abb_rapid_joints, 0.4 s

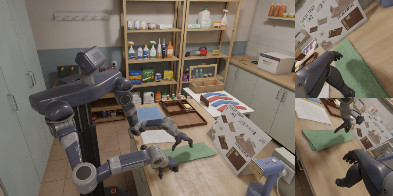R joints 13 75 -84 71 92 -58 -31, 506 82 113, 0 0 -100, 12 99 0, 68, tips 15 5 124, 21 88 125, 4 88 125, -13 88 122, -27 87 110. L joints 59 21 -55 107 -11 -94 47, 455 365 58, 0 1 -100, -60 -80 -1, 96, tips 15 18 120, 21 -112 121, 4 -112 122, -13 -113 118, -28 -110 99. Torso joints 621. Base. Camera 872 -571 927, -54 71 -45, 79 61 1
T_ROB_R: MoveAbsJ [13.2,75.0,-83.8,71.2,91.8,-58.0,-31.0], vmax, fine, tool0;
T_ROB_R: g_MoveTo 67.8;
T_ROB_R: Set_thumb [15.0,5.5,124.3];
T_ROB_R: Set_index [20.8,88.3,125.3];
T_ROB_R: Set_middle [3.8,88.2,125.4];
T_ROB_R: Set_ring [-12.8,88.3,121.5];
T_ROB_R: Set_little [-26.9,87.4,109.6];
T_ROB_L: MoveAbsJ [59.3,21.2,-55.1,106.9,-11.1,-94.1,47.5], vmax, fine, tool0;
T_ROB_L: g_MoveTo 96.0;
T_ROB_L: Set_thumb [14.6,17.8,119.7];
T_ROB_L: Set_index [21.1,-111.8,120.7];
T_ROB_L: Set_middle [3.8,-112.1,122.4];
T_ROB_L: Set_ring [-12.9,-112.6,118.0];
T_ROB_L: Set_little [-28.4,-109.7,98.6];
Set_torso [621.4];
Set_base [0.0,0.0,0.0];

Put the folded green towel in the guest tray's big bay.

T_ROB_R: MoveAbsJ [13.1,75.0,-83.7,71.1,91.8,-58.1,-30.9], vmax, fine, tool0;
T_ROB_R: g_MoveTo 68.2;
T_ROB_R: Set_thumb [15.0,5.2,124.3];
T_ROB_R: Set_index [20.7,88.5,125.2];
T_ROB_R: Set_middle [3.9,88.4,125.4];
T_ROB_R: Set_ring [-12.7,88.2,121.5];
T_ROB_R: Set_little [-27.6,90.3,108.8];
T_ROB_L: MoveAbsJ [59.4,20.9,-55.1,106.6,-11.3,-93.7,47.5], vmax, fine, tool0;
T_ROB_L: Set_thumb [14.6,18.0,119.6];
T_ROB_L: Set_index [21.1,-111.9,120.6];
T_ROB_L: Set_middle [3.8,-112.2,122.4];
T_ROB_L: Set_ring [-12.9,-112.7,118.0];
T_ROB_L: Set_little [-27.8,-109.9,97.9];
